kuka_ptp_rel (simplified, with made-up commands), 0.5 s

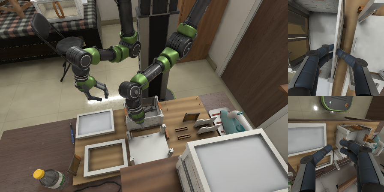R joints 46 -9 130 0 -103 -141, 323 -393 203, 13 46 -88, -17 88 44, 19, tips 0 -19 145, 12 18 146, -12 17 146. L joints -54 34 56 -30 -80 -126, 450 -215 107, -18 17 -97, 98 2 -18, 0, tips 0 7 143, 12 -7 146, -12 -7 146. Torso joints 684. Base. Camera 830 -273 842, -59 11 -80, 20 98 -1

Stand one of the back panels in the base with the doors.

R: GRIP(19.4)
L: PTP_REL {A1 0.01, A2 0.12, A3 -0.78, A4 0.00, A5 0.36, A6 0.26}
L: SET_thumb({thumb_x 0.0, thumb_y 27.4, thumb_z 15.4})
L: SET_index({index_x 0.0, index_y -29.9, index_z 18.9})
L: SET_middle({middle_x 0.0, middle_y -28.8, middle_z 17.4})
